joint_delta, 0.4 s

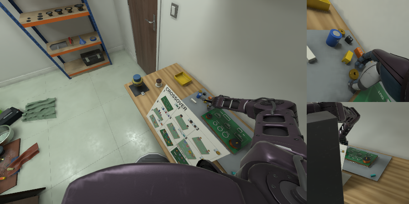R joints 66 51 -121 62 34 -29 105, 518 -429 32, 0 1 -100, 80 -60 0, 39, tips 13 15 104, 20 67 105, 5 66 105, -8 34 55, -18 33 50. Torso joints 799. Base. Camera 121 -3 707, 54 0 -84, 0 -100 0

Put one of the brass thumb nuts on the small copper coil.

R487492505484494507506499t500499500i500498501m500500501r499500501l500499500 B500500500
